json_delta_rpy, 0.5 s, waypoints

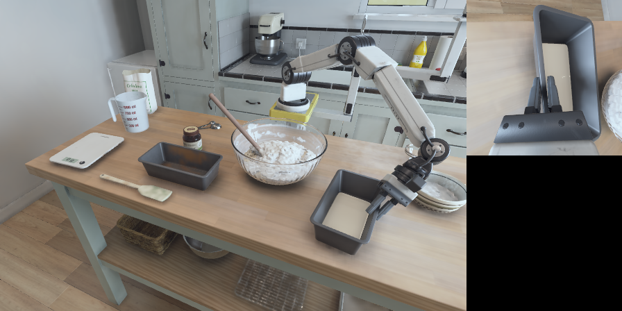R 626 324 65, 51 -47 -72, -15 -87 47, 10. Camera 1194 214 542, -76 -35 -54, -40 91 -2

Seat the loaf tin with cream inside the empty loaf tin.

{"arm": {"position": {"x": 0.5, "y": 0.3, "z": 52.5}, "rotation": {"roll": -0.6, "pitch": 0.2, "yaw": 0.0}, "grip": 0.00}}
